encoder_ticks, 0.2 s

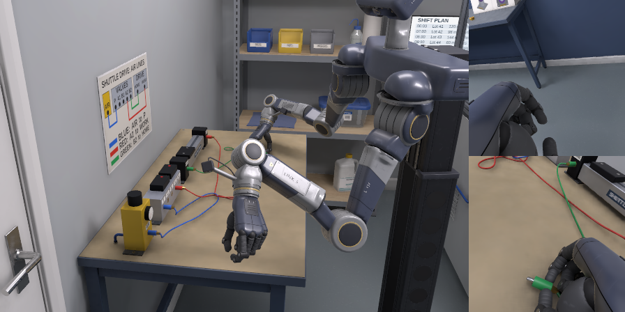R joints 86 49 -44 49 71 -102 -74, 321 -531 -3, -18 32 -93, 86 50 0, 0, tips 18 35 105, 19 58 107, 7 44 71, -10 40 63, -21 39 57. L joints 28 37 -29 93 -27 -115 98, 508 389 135, 34 11 -93, 30 -95 0, 10, tips 17 -30 106, 18 -65 108, 7 -44 74, -10 -40 66, -21 -39 59. Torso joints 627. Base. Camera 547 1231 725, -5 -92 -38, -100 6 0
3024,2600,1550,2603,2858,887,1211,0,18,35,105,19,58,107,7,44,71,-10,40,63,-21,39,57,2363,2471,1719,3105,1746,736,3162,10,17,-30,106,18,-65,108,7,-44,74,-10,-40,66,-21,-39,59,627,0,0,2048

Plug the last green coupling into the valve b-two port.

3024,2600,1550,2603,2858,887,1211,0,21,61,87,24,34,90,7,44,68,-10,40,60,-21,39,55,2363,2471,1719,3105,1746,736,3162,9,17,-29,106,18,-64,108,7,-44,75,-10,-41,66,-21,-39,59,627,0,0,2048
